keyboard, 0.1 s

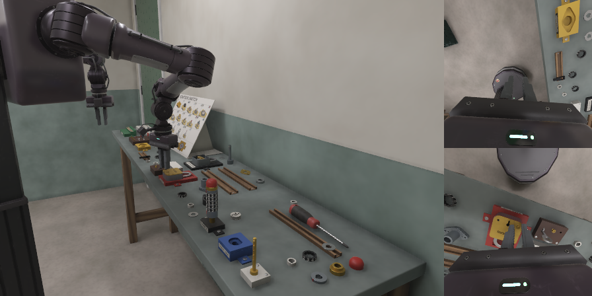R -218 354 1093, 0 100 0, -77 0 64, 15. L -555 240 1391, 0 100 0, 99 0 11, 18. Base. Camera 411, 0 26 97, 100 1 0

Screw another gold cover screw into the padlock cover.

R> a1 r7 w2 q2 z3
